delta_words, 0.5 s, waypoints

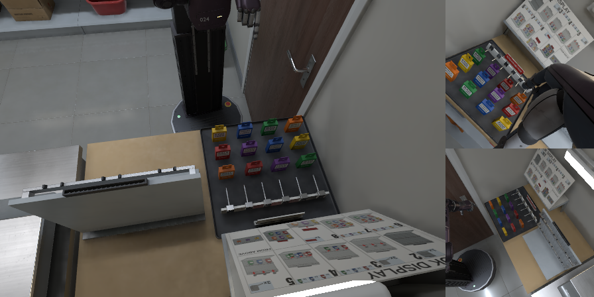R 96 495 668, 0 100 0, 32 0 -95, 61, tips 13 -11 103, 13 89 104, 5 37 63, -8 34 56, -18 33 50. Base. Camera 1768, 3 89 46, 100 -4 0

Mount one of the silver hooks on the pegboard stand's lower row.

R right 1 down 2 near 5 tipaway 0 close 1t500500500i501500500m500499501r500500499l500500500 B604486470
